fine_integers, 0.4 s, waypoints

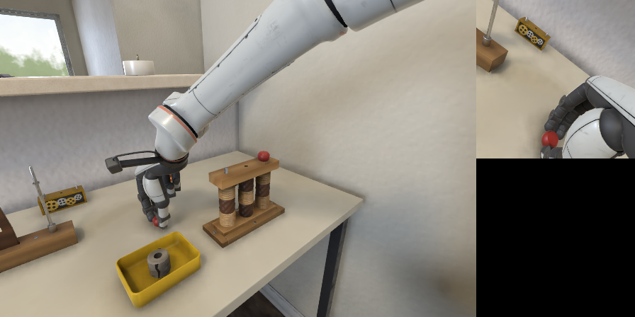R 682 122 23, 0 0 -100, 100 -2 0, 21, tips 22 43 176, 34 86 178, 9 84 178, -14 57 91, -30 56 82. Base. Camera 186 276 360, 72 -60 -36, -65 -76 -1
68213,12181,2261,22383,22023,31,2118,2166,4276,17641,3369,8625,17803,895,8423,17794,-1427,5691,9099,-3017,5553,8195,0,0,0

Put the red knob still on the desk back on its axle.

68156,12119,4821,21450,22937,-3,618,2164,5371,17323,3265,8023,17605,840,7873,17495,-1419,5793,8463,-2947,5712,7665,-1,-2,2
